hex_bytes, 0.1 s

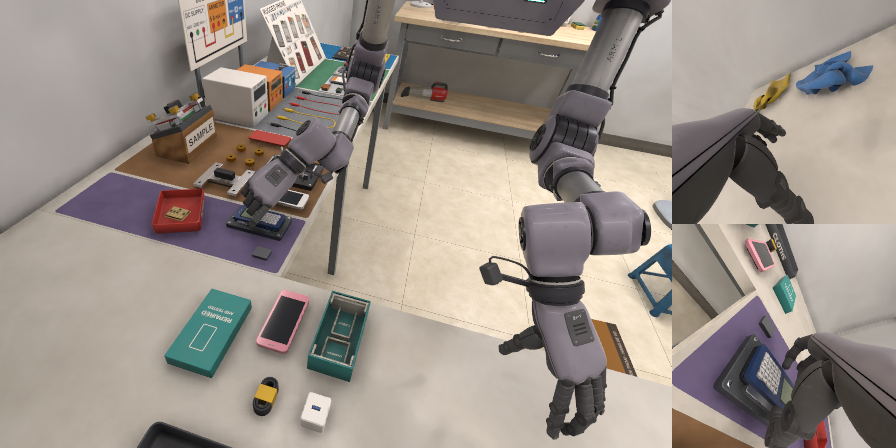R -142 560 661, -50 86 11, -38 -10 -92, 33, tips 15 13 111, 24 80 112, 5 43 70, -11 40 62, -27 39 56. L 314 488 243, -1 100 -1, -29 1 96, 96, tips 15 12 123, 26 -105 124, 5 -106 125, -16 -106 122, -40 -102 103. Base. Camera 585, 5 65 76, 100 -8 0

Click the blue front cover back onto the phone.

800800800800800800A738008008008008008008007FF8148048008158047F3815800800800800800800000800800800800800800800800800800800800800800800800800800
